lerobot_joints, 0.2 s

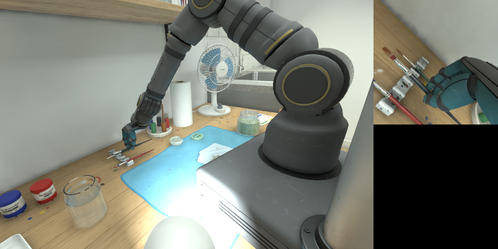R joints -9 45 16 103 42 -14 -42, 545 203 810, 7 8 -99, 97 23 9, 4, tips 13 31 104, 20 48 105, 6 48 105. Torso joints 546. Base. Camera -58 366 1128, 75 -54 -39, -60 -80 -6
{"j1.pos": -8.7, "j2.pos": 45.5, "j3.pos": 15.6, "j4.pos": 103.3, "j5.pos": 42.5, "j6.pos": -14.2, "j7.pos": -42.0, "grip.pos": 5, "thumb_x.pos": 12.7, "thumb_y.pos": 30.7, "thumb_z.pos": 104.5, "index_x.pos": 19.9, "index_y.pos": 47.7, "index_z.pos": 105.2, "middle_x.pos": 5.9, "middle_y.pos": 47.6, "middle_z.pos": 105.4, "t1.pos": 545.6, "forward.pos": 0.0, "left.pos": 0.0, "turn_left.pos": 0.0}

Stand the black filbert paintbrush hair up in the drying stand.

{"j1.pos": -10.1, "j2.pos": 44.7, "j3.pos": 14.2, "j4.pos": 103.5, "j5.pos": 44.5, "j6.pos": -14.0, "j7.pos": -42.3, "grip.pos": 0, "thumb_x.pos": 12.7, "thumb_y.pos": 34.4, "thumb_z.pos": 103.5, "index_x.pos": 19.6, "index_y.pos": 46.1, "index_z.pos": 104.6, "middle_x.pos": 5.7, "middle_y.pos": 45.7, "middle_z.pos": 104.6, "t1.pos": 545.6, "forward.pos": 0.1, "left.pos": 0.0, "turn_left.pos": 0.0}
